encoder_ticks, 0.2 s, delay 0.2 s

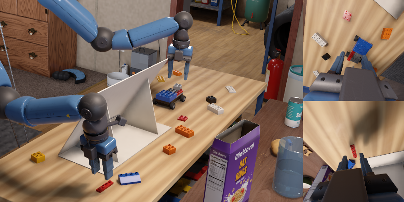R joints 9 27 82 13 -108 101, 600 -247 924, 6 20 -98, -96 27 -1, 38. L joints 23 42 71 0 -113 -105, 609 445 994, 0 0 -100, -99 -15 0, 54. Torso joints 710. Base. Camera 1102 -1385 1687, -28 87 -39, 94 34 7
2145,2361,2986,2192,823,3197,38,2315,2524,2857,2050,763,854,54,710,0,0,2048

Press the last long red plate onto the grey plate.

2082,2382,2963,2058,799,3218,38,2315,2524,2857,2050,762,854,54,710,0,0,2048
